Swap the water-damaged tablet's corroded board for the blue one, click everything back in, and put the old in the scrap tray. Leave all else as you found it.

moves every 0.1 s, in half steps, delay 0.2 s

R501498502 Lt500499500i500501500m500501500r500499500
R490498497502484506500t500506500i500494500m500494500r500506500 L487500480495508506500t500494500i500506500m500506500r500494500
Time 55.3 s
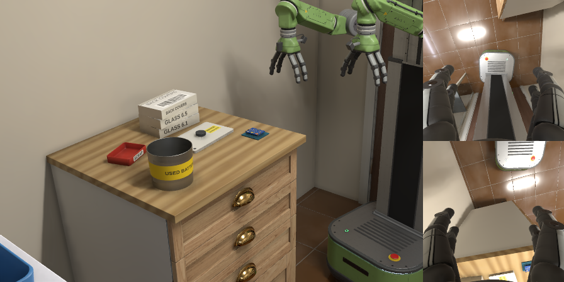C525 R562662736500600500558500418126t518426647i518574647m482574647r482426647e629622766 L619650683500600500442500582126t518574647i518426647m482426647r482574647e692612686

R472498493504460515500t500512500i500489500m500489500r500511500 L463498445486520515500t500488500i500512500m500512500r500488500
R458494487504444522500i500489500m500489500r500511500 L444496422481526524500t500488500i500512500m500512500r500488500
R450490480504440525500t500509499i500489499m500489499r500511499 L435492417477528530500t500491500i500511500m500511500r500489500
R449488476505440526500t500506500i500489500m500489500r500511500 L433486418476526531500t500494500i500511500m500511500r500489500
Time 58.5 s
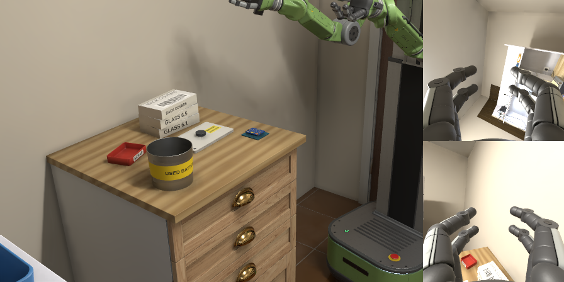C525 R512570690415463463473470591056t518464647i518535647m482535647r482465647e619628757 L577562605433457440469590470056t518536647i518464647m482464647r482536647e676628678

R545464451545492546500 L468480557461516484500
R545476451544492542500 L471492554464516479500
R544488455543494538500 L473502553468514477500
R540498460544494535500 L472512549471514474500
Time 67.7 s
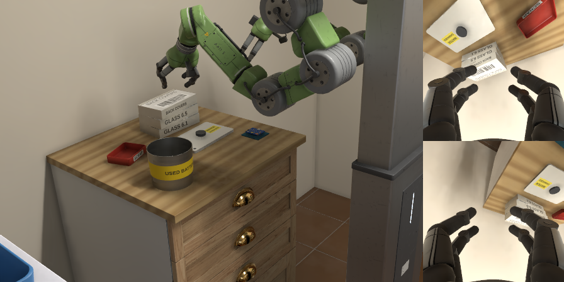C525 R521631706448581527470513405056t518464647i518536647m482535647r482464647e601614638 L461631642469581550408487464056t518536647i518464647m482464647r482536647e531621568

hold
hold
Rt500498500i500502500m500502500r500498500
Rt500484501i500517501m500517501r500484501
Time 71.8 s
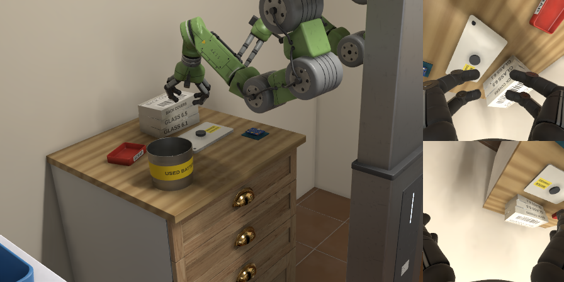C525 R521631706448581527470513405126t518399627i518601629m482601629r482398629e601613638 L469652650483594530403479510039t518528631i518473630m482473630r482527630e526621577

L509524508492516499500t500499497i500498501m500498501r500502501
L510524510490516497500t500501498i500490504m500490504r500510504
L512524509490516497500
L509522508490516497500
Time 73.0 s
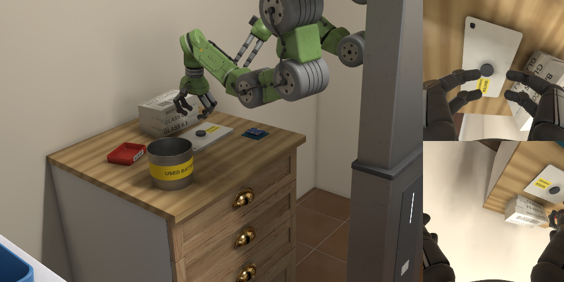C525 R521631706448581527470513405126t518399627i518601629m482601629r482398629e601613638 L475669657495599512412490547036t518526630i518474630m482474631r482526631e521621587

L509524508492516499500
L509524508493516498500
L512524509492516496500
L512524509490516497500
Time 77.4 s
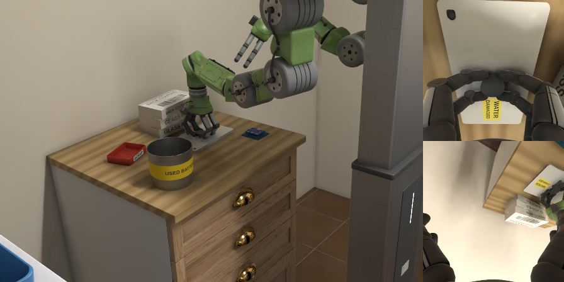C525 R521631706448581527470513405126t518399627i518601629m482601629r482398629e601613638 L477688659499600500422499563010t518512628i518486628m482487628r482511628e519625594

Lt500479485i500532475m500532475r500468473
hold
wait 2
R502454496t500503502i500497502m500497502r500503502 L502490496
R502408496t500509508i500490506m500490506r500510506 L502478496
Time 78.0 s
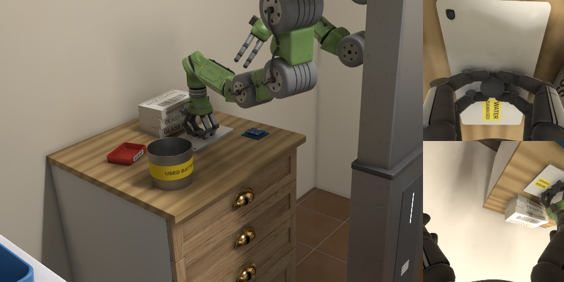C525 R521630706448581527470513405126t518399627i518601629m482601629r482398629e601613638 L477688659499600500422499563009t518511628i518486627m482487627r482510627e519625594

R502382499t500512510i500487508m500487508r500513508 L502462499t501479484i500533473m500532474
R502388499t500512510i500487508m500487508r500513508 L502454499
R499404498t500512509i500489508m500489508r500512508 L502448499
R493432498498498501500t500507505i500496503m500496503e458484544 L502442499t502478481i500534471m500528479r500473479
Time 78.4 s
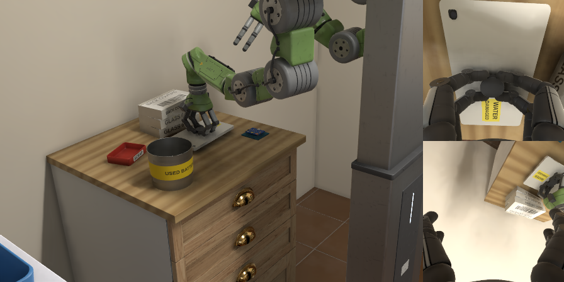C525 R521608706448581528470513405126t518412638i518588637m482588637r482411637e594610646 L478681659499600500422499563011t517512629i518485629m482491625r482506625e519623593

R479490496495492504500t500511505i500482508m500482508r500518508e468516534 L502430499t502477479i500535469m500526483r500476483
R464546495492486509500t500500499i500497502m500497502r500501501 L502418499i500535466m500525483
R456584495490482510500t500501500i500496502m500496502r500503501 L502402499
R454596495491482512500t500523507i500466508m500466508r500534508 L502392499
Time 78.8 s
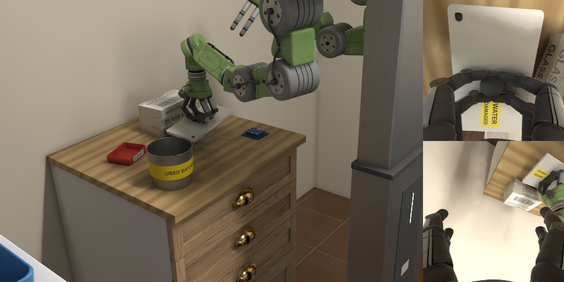C525 R515609705443580520476508403126t518420642i518578644m482578644r482422643e588612653 L478667659499600501422499563012t518513628i518484630m482492626r482504625e519619594

R455602494491482512500t500501502i500501500m500501500r500500501 L498390494
R454600492491482512500 L490398483
R452602493490482510500 L469424458
R452600493490482513500 L451452439
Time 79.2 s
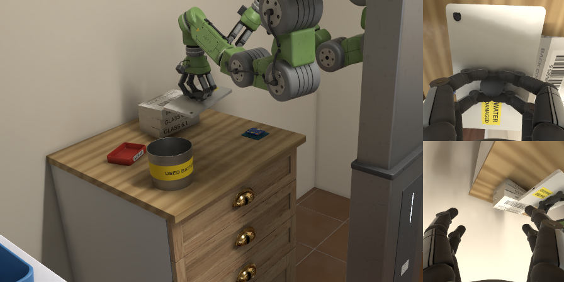C525 R505629704436577507489500401126t518423645i518575646m482575646r482425646e589623652 L476646657499600501422499563012t518513628i518484630m482492626r482504625e518607595

R461586494490484513500 L451476439504502495500t500477482i500535465r500477483
R470568493491484512500 L465486454508502491500
R478550491491482514500 L490492480515502484500
R488538487492478519500 L514494505523502478500t499477480i500535464
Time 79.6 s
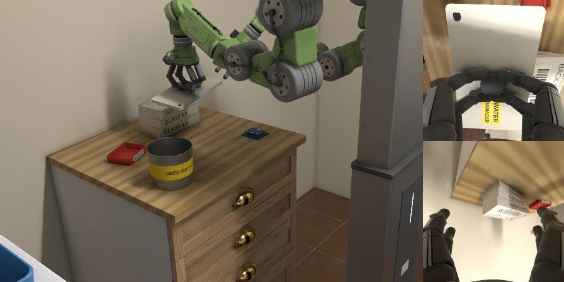C525 R496646703430571493502492400126t518420644i518580643m482579644r482421644e588629653 L467642647504600505423500564012t519512628i518484630m482493626r482505626e515604589

R495524484491476524500 L528492521526502475500
R500512480490476527500 L531492524528502474500
R502500473492476529500 L532492526528500474500
R506492468492474529500 L531492524529500476500
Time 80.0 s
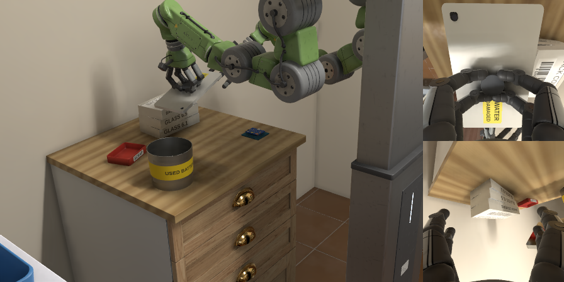C525 R495650699423560478518488402126t518420644i518580643m482580643r482421644e590632654 L472641651519596521424501565012t519512629i518484630m482493626r482505626e513604586

R511482464490474527500 L531492524529502476500
R515474464490474527500 L531490524530502473500
R516472465490474527500 L529490526530502473500
R516474468489474528500 L528490524531502474500i500534463m500523482r500476483
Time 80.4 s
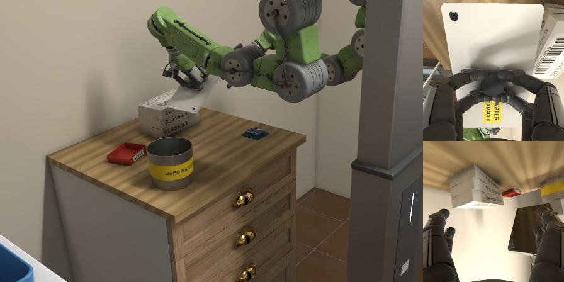C525 R496646692418542461538487408126t518420644i518580643m482580643r482421644e591634655 L479640657536585539425502566012t519512629i518484630m482493626r482505626e513606583

R514474469490474530500 L528492524529500476500
R513474470490474530500 L528492521529500476500
R514474469490474527500 L527492520531502474500
R514474469490474527500 L525492516531502474500
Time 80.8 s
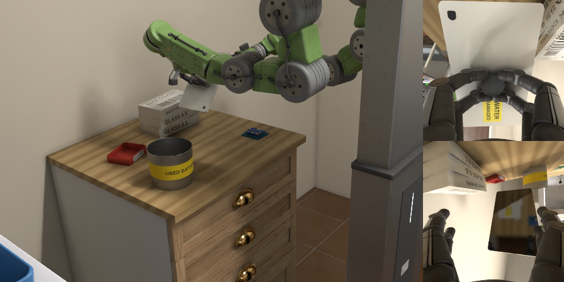C525 R499641686420522443556491418126t518420644i518580643m482580643r482421644e591634657 L485638663550567555426502567012t519512628i518485628m482494627r482505627e513610581

R513474468490472527500 L522494516528500474500
R510476470490474527500 L521494514529500476500
R508484481493484518500 L518494511529502476500
L516494508531502474500
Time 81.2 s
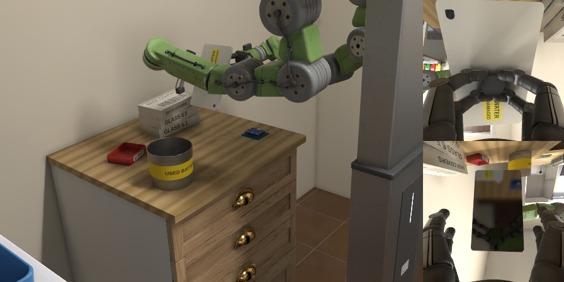C525 R502635679431501428572499431126t518420644i518580643m482580643r482421644e589633660 L490636668562541567426501568011t519512628i518485628m482494627r482505627e513614580

R502496496 L512494506531500474500
L510498503529500476500
L508496501529500476500
L507496500528500477500
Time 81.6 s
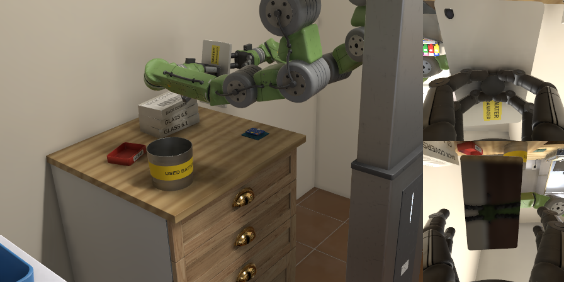C525 R502634678432500427573500432126t518420644i518580643m482580643r482421644e588633660 L492635669567518572427500568011t519512628i518485628m482494627r482505627e513619579

L504496499518500484500
hold
Li500534467r500476484
hold
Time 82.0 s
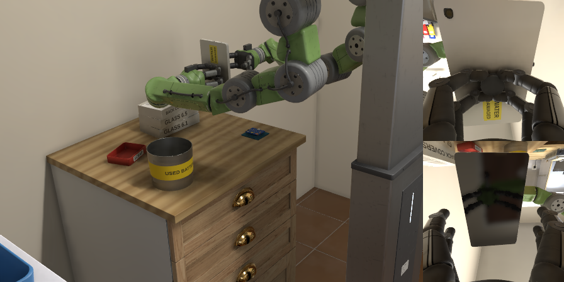C525 R502634678432500427573500432126t518420644i518580643m482580643r482421644e588633660 L493635670568500573427499568011t519512628i518485627m482494627r482505627e512621579

hold
hold
hold
R503500498
hold
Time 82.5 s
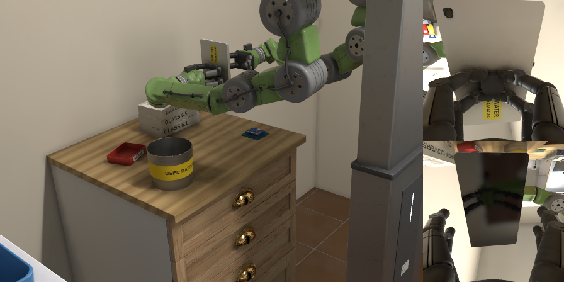C525 R502634678432500427573500432126t518420644i518580643m482580643r482421644e588633660 L493634670568500573427499568012t519512628i518485628m482494627r482505627e513621579

hold
hold
R486498475500508497500
R472500456501516494500
R472500459499514496500
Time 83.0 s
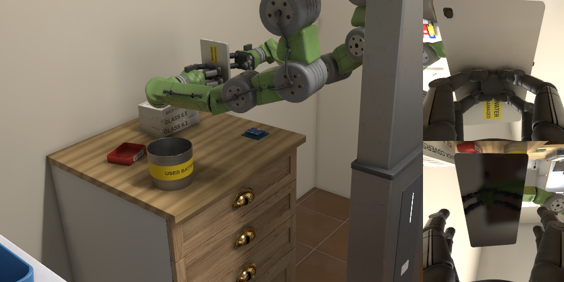C525 R502634678431500427573499431126t518420644i518580643m482580643r482421644e589634658 L493634670568500573427499568012t519512628i518485628m482494627r482505627e513621579

R481500472
R487498482
R489500488
R494498495 Lt499477479i500534466m501523481r501477484
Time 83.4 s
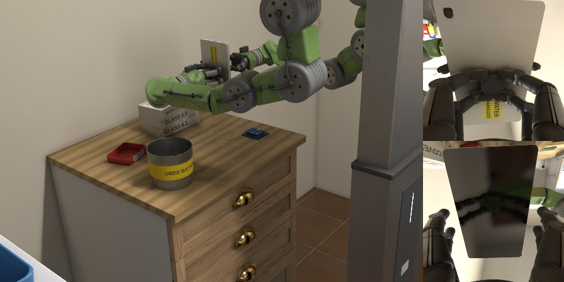C525 R496635671426502432568497426126t518420644i518580643m482580643r482421644e591636653 L493634669568500573427499568012t519512628i518485628m482494627r482505627e512621579

R499500496
R502498496
hold
hold
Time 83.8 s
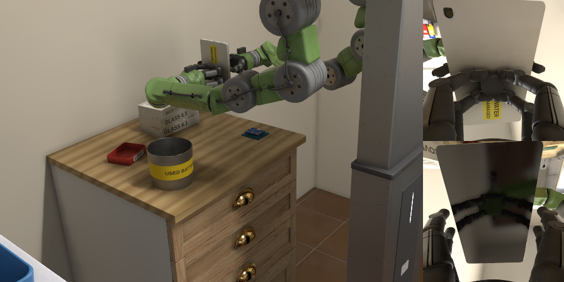C525 R494635670426502432567497426126t518420644i518580643m482580643r482421644e590636652 L493635670568500573427499568012t519512628i518485627m482493627r482505627e512621579

Rt500509503i500495503m500495503r500506503
hold
Ri500495503m500495503
Rt500500501i500494502m500494502r500505501
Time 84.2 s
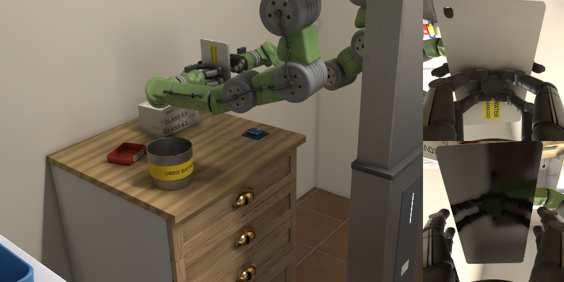C525 R495635670426502433567497426126t518424645i518578644m482578644r482423645e590636653 L493634670568500573427499568012t519512628i518485627m482493627r482505627e512621579

Rt500494498i500494501m500494501r500505500
Ri500495500m500495500r500505500
Ri500496500m500496500r500499500
Ri500496499m500501499
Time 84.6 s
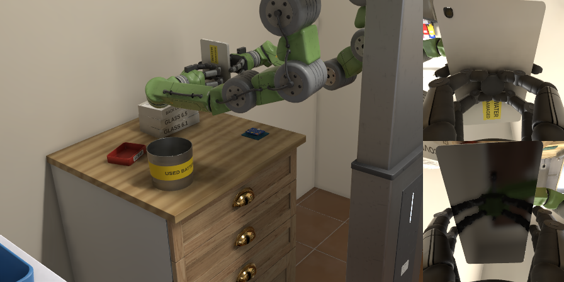C525 R494635670426502433567497426126t518423645i518570647m482570647r482429646e590636653 L493635670568500573427499568012t519512628i518485627m482493627r482505627e513621579

Ri500496500m500501500
Rt500512505i500490503m500489503r500512504
Rt500535508i500457503m500455503r500547504
Rt500556503i500427490m500425490r500577492
Rt500561498i500416480m500415480r500587482
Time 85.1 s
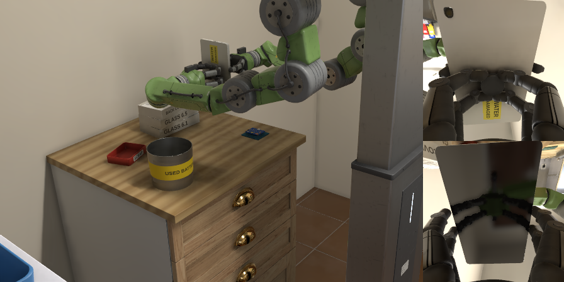C525 R495635670426502433567497426124t518427647i518567647m482568647r482429647e590636652 L493634670568500573427499568012t519512628i518485627m482493627r482505627e512621579

Ri500416479m500415479
hold
Rm500414479
Ri500416479
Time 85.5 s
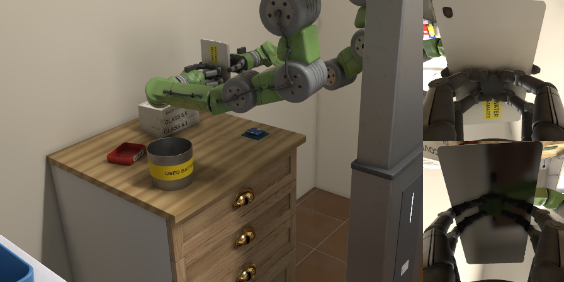C525 R495635670426502433567497426118t518431648i518566647m482567647r482433648e590636653 L493634669568501573427499568012t519512628i518484627m482493627r482505627e513621579

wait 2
R504498499 L500498497t499477479i501534468m501524481r501477485
R506498501 L499498496
R507498502 L498498494i501534468m501524480r501477485
R508498504 L496498491i501534467m501524478r501477483
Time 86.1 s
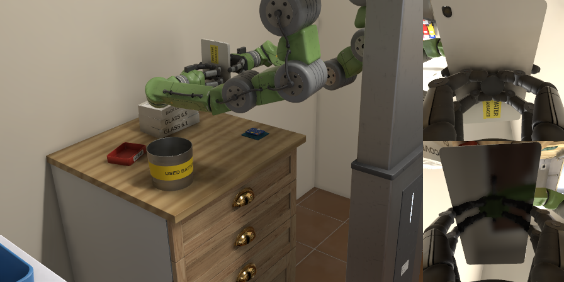C525 R495635670426502433567497426119t519431648i518566647m482567647r482433648e590636653 L493634669568501573427499568012t519512628i518484627m482494628r482504628e512621579

R511498504 L494498489
R512496506 L494498489
R508496504 L497500492
R505496504 L498498494
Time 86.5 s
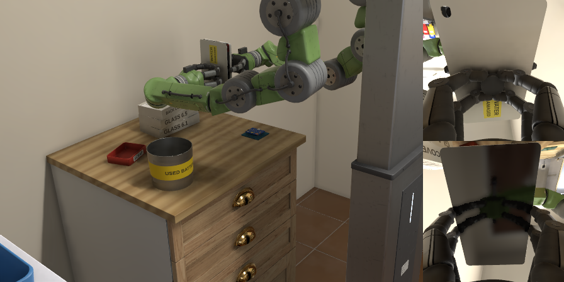C525 R496635671426502433567497426119t519431648i518566647m482567647r482433648e591636653 L492634668568500573427499568011t519512628i518484627m482494628r482505628e512621579

R504496502 L498498494
R506496501 L498498494
Li501534468m501524478r501477483
Li501534468m501524478r501477483
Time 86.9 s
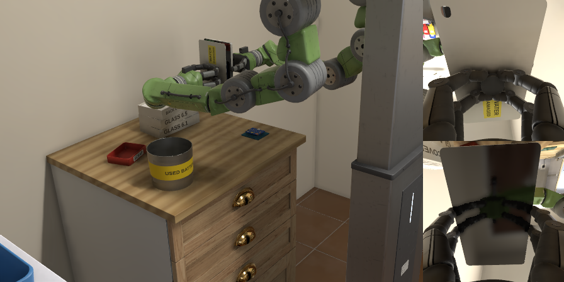C525 R497635672426502433567497426119t519431648i518566647m482567647r482433648e591636653 L491634667568500573427499568011t519512628i518484627m482494628r482505628e512621579

Li501534468m501524478r501477483
Rt500557497i500416480m500414478 Li501534468m501524477r501477482
R504494502 L501500494i501534468m501524477r501477482
R516478511 L490500483495500506500i501534468m501524477r501477482
R526460521i500415479 L477502470488500514500i501534469m501524478r501477483
R533448528 L480504470482500523500i501534469m501524478r501477483
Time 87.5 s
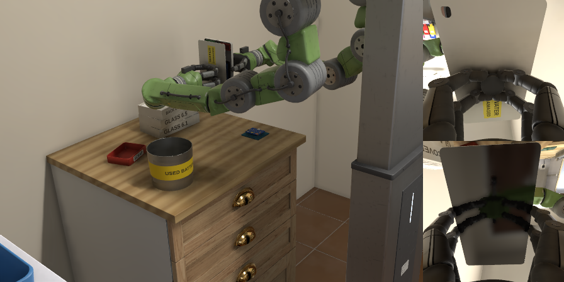C525 R497634672426502432567497426119t519431648i518566647m482567647r482433648e591636654 L491635667568501573427499568012t519512628i518484627m482494628r482505628e511621578

R532450526 L492510479480500527500i501534469m501524478r501477483
R522466516 L498512484477502530500i501534469m501524478r501477483
L497514482476502531500i501534469m501524478r502477483
R502496499 L496516478476502531500i501534469m501524478r502477483
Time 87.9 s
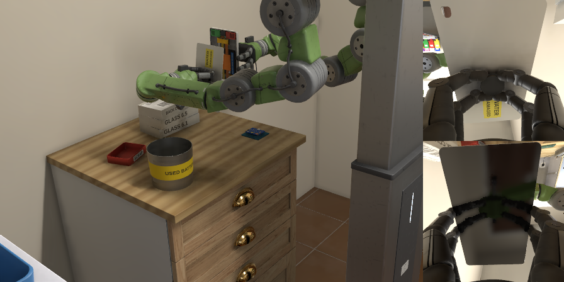C525 R504625678426502433567497426119t519431648i518566647m482567647r482433648e592634656 L487637661566524571428496569012t519512628i518484627m482494628r482505628e512619577

L495520474476502528500i501534468m501524477r502477482
L497522470476504528500i501534468m501524477r502477482
L498526467476504531500i501534469m501524477r502477483
L501530464476504531500i501534469m501524477r502477483
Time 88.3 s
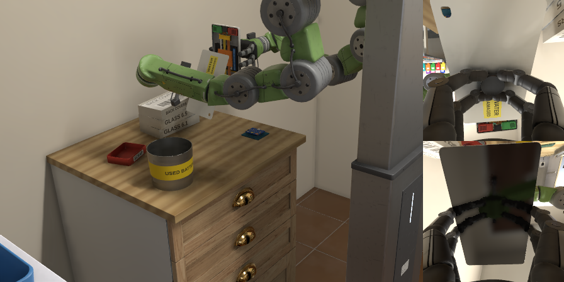C525 R503625678426502433567497426119t519431648i518566647m482567647r482433648e592634656 L485642656559549564430493571011t519512628i518484627m482494628r482505628e514617576

L504534462474504529500i501534469m502524477r502477483
L507540460474504529500i501534469m502524477r502477483
L508544457474504529500i501534469m502524477r502477483
L511548454476504528500i501534469m502524477r502477483
